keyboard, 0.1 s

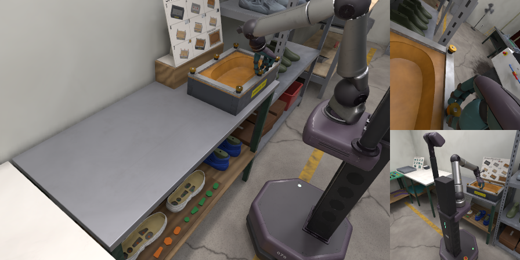R 337 555 1118, 0 100 0, 86 0 51, 19, tips 13 28 124, 24 59 125, 5 65 126, -11 43 56, -22 42 51. Base. Camera 1509, 4 64 77, 100 -7 0

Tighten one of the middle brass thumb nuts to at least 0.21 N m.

> x17
